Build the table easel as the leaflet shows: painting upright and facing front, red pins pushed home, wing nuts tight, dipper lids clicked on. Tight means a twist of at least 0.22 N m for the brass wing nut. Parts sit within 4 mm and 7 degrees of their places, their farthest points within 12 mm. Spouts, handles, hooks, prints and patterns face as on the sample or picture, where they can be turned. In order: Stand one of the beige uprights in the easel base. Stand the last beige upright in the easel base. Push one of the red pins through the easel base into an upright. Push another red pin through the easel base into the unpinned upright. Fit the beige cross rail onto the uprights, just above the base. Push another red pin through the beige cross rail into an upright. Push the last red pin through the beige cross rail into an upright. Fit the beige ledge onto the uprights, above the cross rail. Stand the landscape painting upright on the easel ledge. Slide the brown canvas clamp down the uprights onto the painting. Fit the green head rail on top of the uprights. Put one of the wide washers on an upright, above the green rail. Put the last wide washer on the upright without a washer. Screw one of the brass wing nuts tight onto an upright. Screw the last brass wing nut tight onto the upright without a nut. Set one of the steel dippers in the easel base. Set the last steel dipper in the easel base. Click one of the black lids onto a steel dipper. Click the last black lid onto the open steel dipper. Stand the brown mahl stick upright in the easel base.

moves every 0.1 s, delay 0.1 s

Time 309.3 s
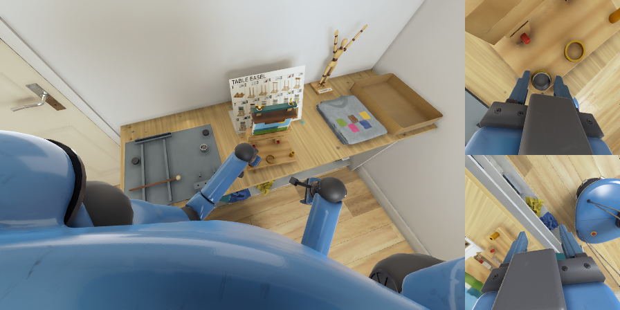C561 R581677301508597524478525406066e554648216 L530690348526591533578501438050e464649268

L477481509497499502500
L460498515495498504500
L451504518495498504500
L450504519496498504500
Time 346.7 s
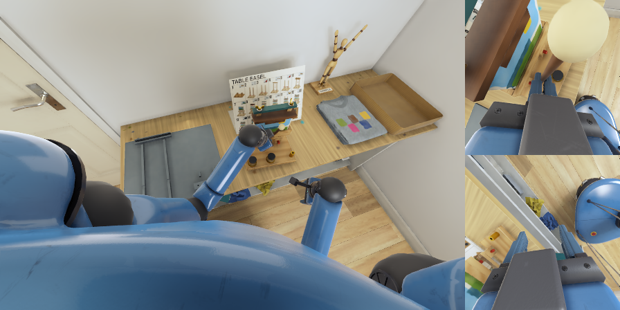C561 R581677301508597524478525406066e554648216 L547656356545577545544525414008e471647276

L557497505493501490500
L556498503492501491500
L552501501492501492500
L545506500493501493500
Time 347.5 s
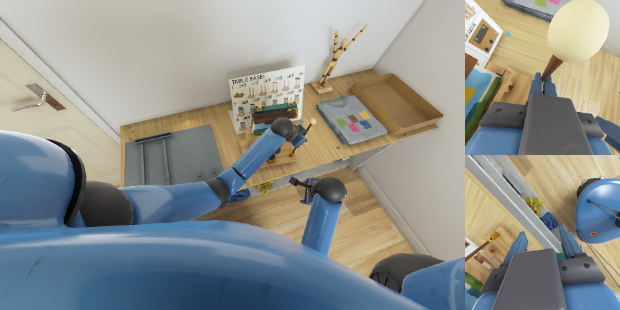C561 R581677301508597524478525406066e553648216 L582658358561573531545500411008e489637288

hold
hold
L500504500
L500507500501500500500
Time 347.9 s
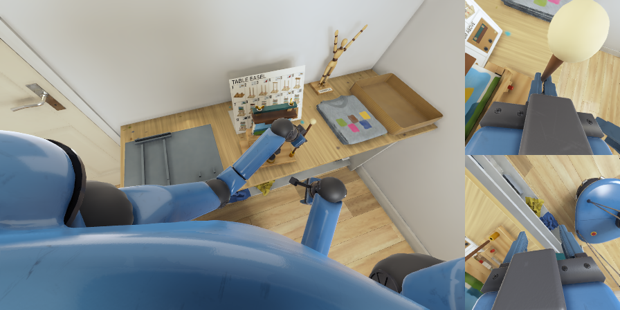C561 R581677301508597524478525406066e554648216 L583659358561573530545500411008e489637289

L499508500
L499507500
L500509500
L500511500
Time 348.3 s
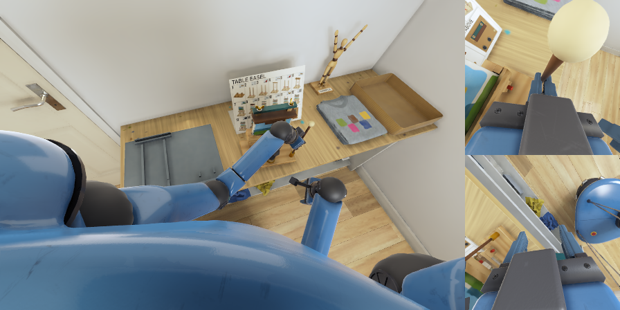C561 R581677301508597524478525406066e554648216 L583662358561573531545501411008e489637288

L500513500
L500513500
L500511500
L500507500
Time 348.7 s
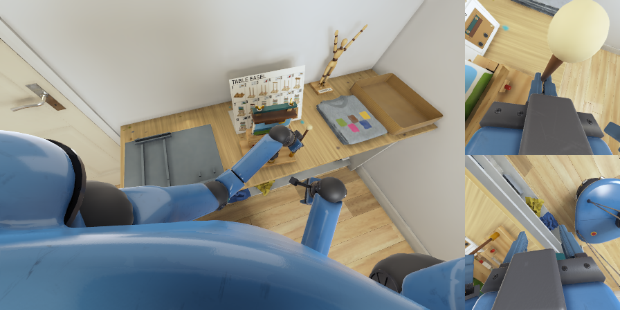C561 R581677301508597524478525406066e554648216 L583668358561573531545500411008e488638287

hold
L499501500
hold
hold
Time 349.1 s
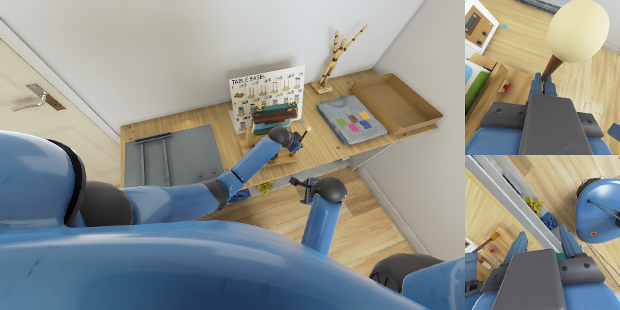C561 R581677301508597524478525406066e554648216 L583670358561573531545500411008e488638287

L500500500500500500526
hold
hold
hold
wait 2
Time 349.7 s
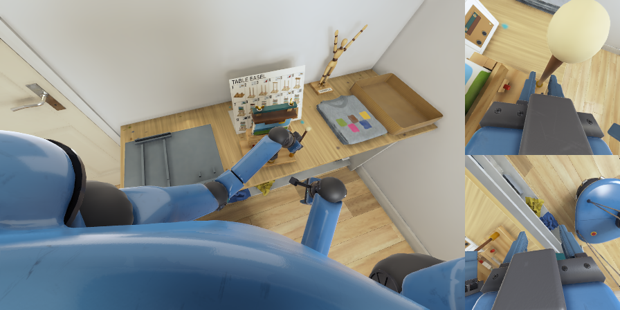C561 R581677301508597524478525406066e554648216 L583670358561573531545500411035e488638287

hold
hold
L500499500500500500466
hold
hold
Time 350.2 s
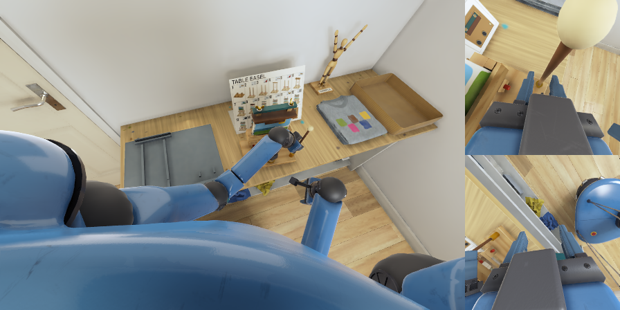C561 R581677301508597524478525406066e554648216 L583670358561573531545500411034e488638287

hold
hold
hold
hold
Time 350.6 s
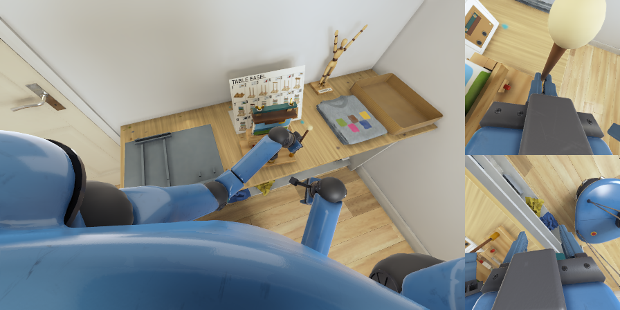C561 R581677301508597524478525406066e554648216 L583670358561573531545500411009e488638287

L500498500
L500497500
L500497500
hold
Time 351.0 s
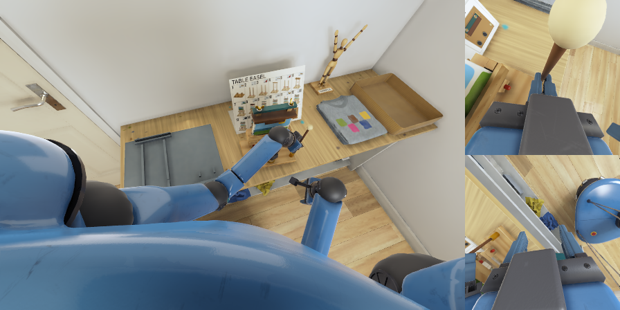C561 R581677301508597524478525406066e554648216 L583669358561573531545500411008e488638287

hold
L499500499501500499500
L498500499502500498500
L498502499501500498500
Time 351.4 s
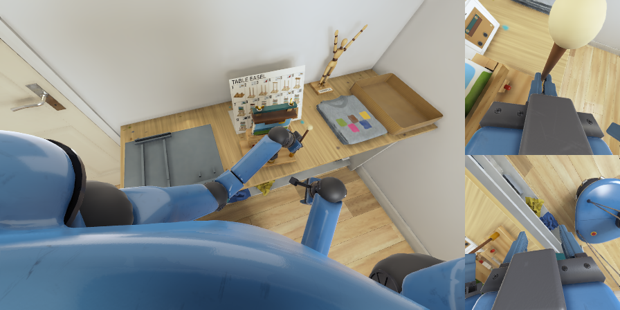C561 R581677301508597524478525406066e553648216 L583669358562572532545501411008e488638287

L498503499
L499503500501500499500
L500501500
hold
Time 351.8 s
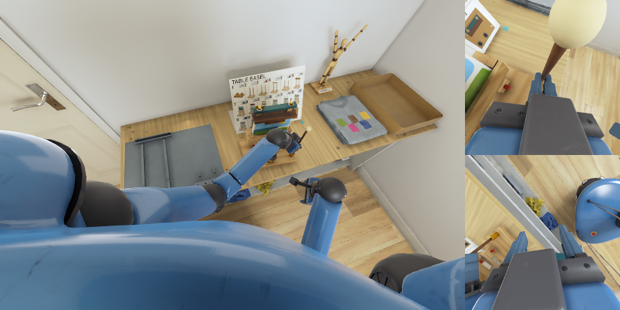C561 R581677301508597524478525406066e554648216 L582670358564570532545501411008e486639286

hold
hold
L500500500500500500526
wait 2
L500500500
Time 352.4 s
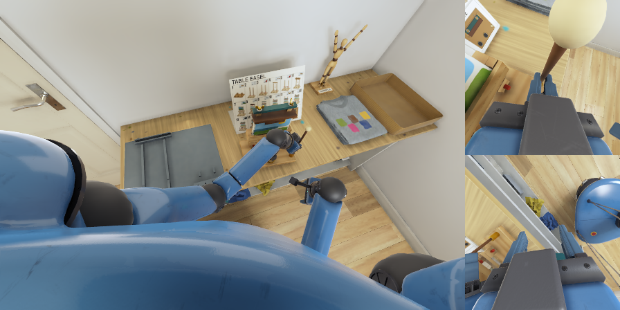C561 R581677301508597524478525406066e554648216 L582670358564570533545501411011e486639286

hold
hold
hold
hold
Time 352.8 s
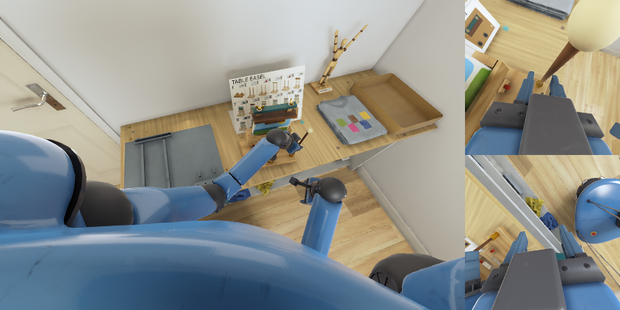C561 R581677301508597524478525406066e554648216 L582670358564570533545501411034e486639286

L500500500500500500466
hold
hold
L500499500
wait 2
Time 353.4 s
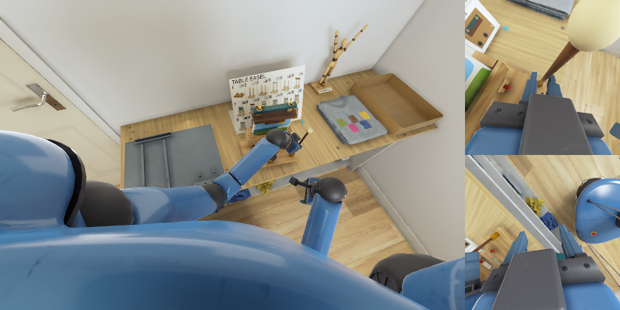C561 R581677301508597524478525406066e554648216 L582670358564570533545501411016e486639286

hold
hold
L500499500
L500497500
L500496500
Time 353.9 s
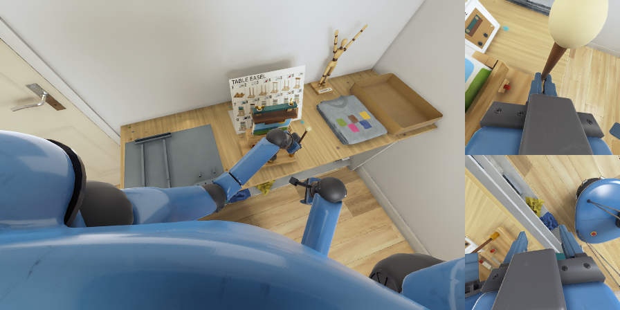C561 R581677301508597524478525406066e554648216 L582670358564570533545501411008e486639286

hold
hold
hold
L500502500
L500504500
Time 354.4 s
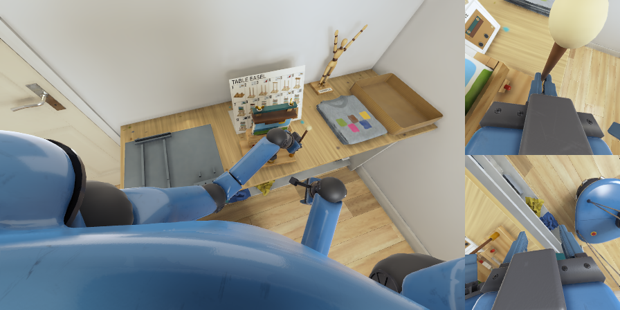C561 R581677301508597524478525406066e554648216 L582669358564570533545501411008e486639286

hold
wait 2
L500500500500500500526
hold
hold
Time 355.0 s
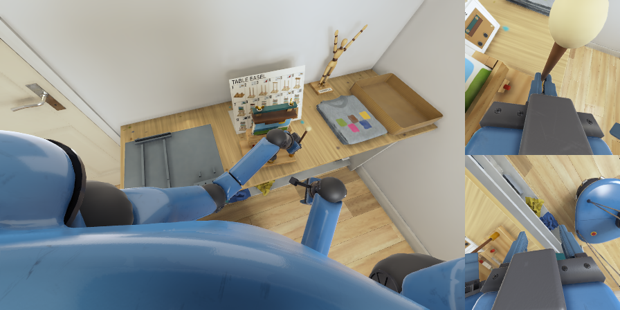C561 R581677301508597524478525406066e554648216 L582670358564570533545501411008e486639286

hold
hold
hold
hold
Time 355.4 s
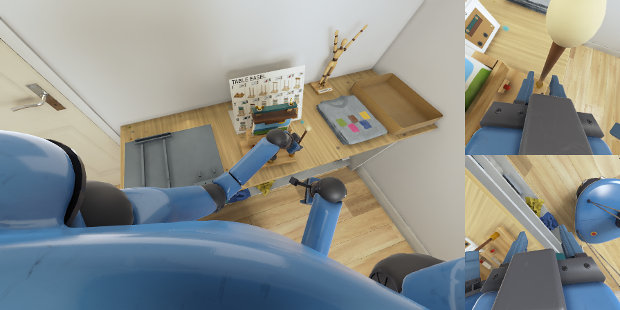C561 R581677301508597524478525406066e554648216 L582670358564570533545501411034e486639286

hold
L495498497
L488496494
L479494489
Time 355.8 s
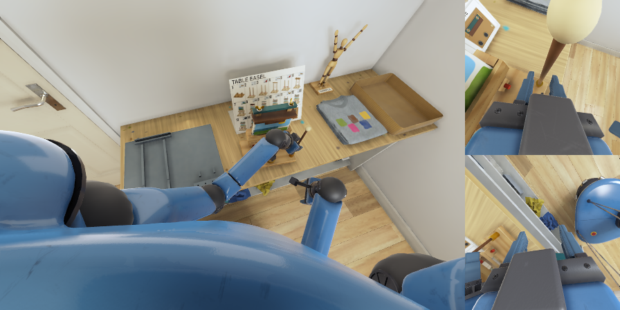C561 R581677301508597524478525406066e553648216 L580669357564570533545501411034e485640285

L472491485
L472488479
L475486474
L481485469
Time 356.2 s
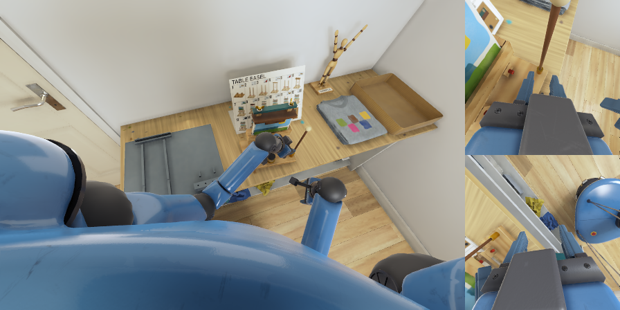C561 R581677301508597524478525406066e554648216 L569665349564570533545501411034e477645278

L486485467
L490488474
L494492484
hold
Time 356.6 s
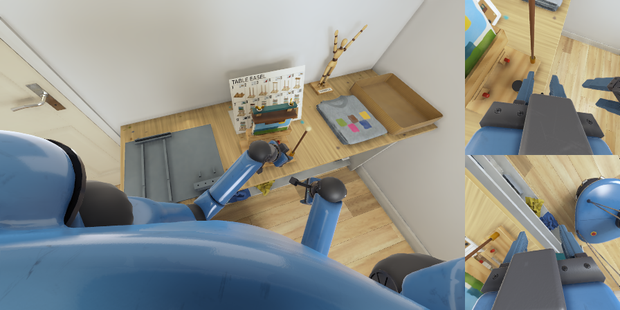C561 R581677301508597524478525406066e554648217 L563659338564570533545501411034e470648270

L500500498
hold
hold
L500499500
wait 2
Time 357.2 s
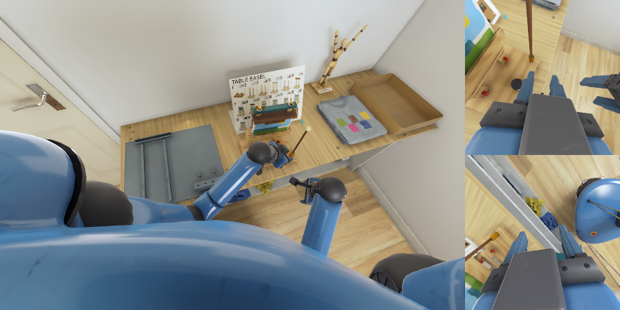C561 R581677301508597524478525406066e553648216 L563659336564570533545501411034e469648269

L501499500
hold
hold
hold
hold
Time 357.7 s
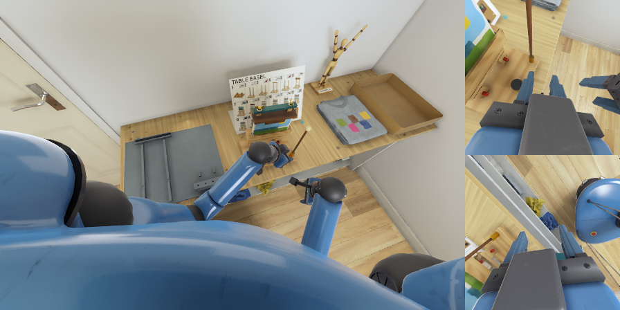C561 R581677301508597524478525406066e554648216 L563659336564570533545501411034e469648270

hold
hold
hold
hold
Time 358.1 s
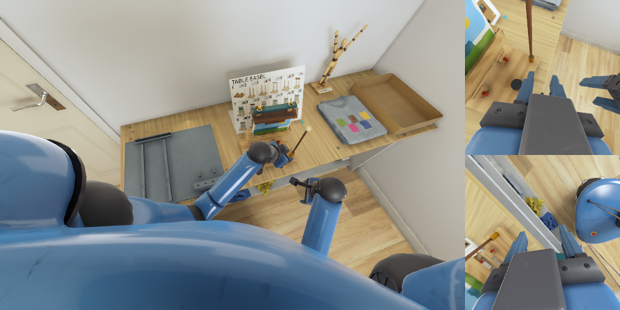C561 R581677301508597524478525406066e554648216 L563659336564570533545501411034e469648270

hold
hold
hold
hold
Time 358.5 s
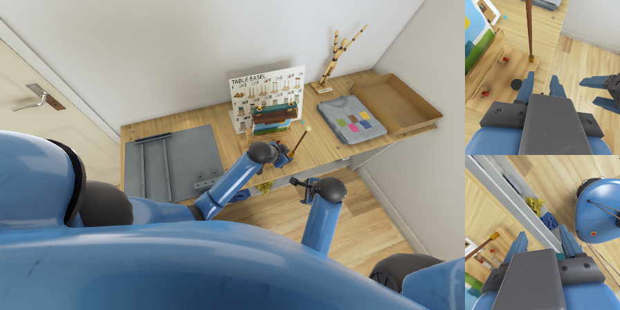C561 R581677301508597524478525406066e554648216 L563659336564570533545501411034e469648270

done
